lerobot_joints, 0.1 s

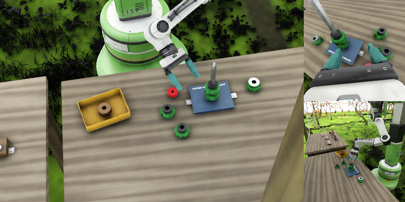R joints -78 61 123 125 8 -85 86, 744 115 100, 71 40 -57, 49 -87 0, 80. Torso joints 539. Base. Camera 1765 -122 1522, -56 5 -83, 18 98 -6
{"j1.pos": -78.4, "j2.pos": 60.7, "j3.pos": 122.9, "j4.pos": 125.4, "j5.pos": 7.9, "j6.pos": -84.7, "j7.pos": 86.4, "grip.pos": 85, "t1.pos": 538.8, "forward.pos": 0.0, "left.pos": 0.0, "turn_left.pos": 0.0}

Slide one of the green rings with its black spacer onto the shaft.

{"j1.pos": -71.5, "j2.pos": 56.8, "j3.pos": 121.0, "j4.pos": 121.9, "j5.pos": 9.2, "j6.pos": -84.6, "j7.pos": 88.2, "grip.pos": 85, "t1.pos": 537.9, "forward.pos": -0.1, "left.pos": 0.1, "turn_left.pos": 0.0}
